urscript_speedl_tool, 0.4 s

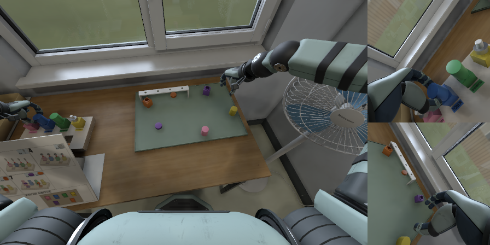R 183 444 454, 0 100 1, -41 -1 91, 46, tips 12 10 104, 20 69 106, 5 69 105, -9 33 55. L -636 525 363, 0 100 0, 7 0 -100, 32, tips 13 -15 104, 19 -61 105, 6 -59 106, -9 -36 47. Base. Head 0 57. Camera 1398, 0 84 54, 100 0 0

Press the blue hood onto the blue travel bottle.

speedl(in_tool([0.000, 0.000, 0.000, 0.00, 0.00, 0.00]), a=5) # right
rq_move(109) # right
set_thumb([0.000, 0.000, 0.000]) # right
set_index([0.000, 0.000, 0.000]) # right
set_middle([0.000, 0.000, 0.000]) # right
set_ring([0.000, 0.000, 0.000]) # right
speedl(in_tool([-0.001, 0.006, -0.036, 0.00, 0.00, 0.00]), a=5) # left
rq_move(160) # left
set_thumb([0.000, -0.015, 0.000]) # left
set_index([0.004, 0.011, 0.000]) # left
set_middle([-0.002, 0.005, -0.002]) # left
set_ring([0.000, 0.006, 0.022]) # left
set_base([0.000, 0.000, 0.000])
set_head([0.00, 0.00])
